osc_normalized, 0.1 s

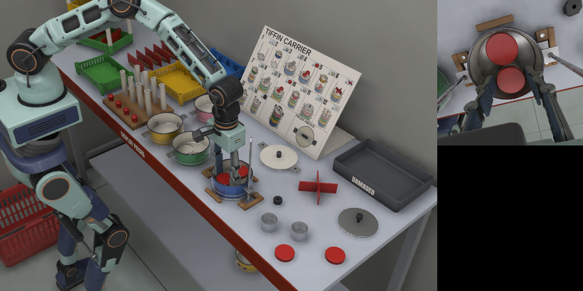R 319 -542 65, 1 0 -100, -1 -100 0, 56. Base. Camera -351 -1339 1011, 49 61 -63, 78 -63 0

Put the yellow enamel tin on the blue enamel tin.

[0.001, 0.000, 0.013, 0.000, 0.000, 0.000, 0.06, 0.000, 0.000, 0.000]
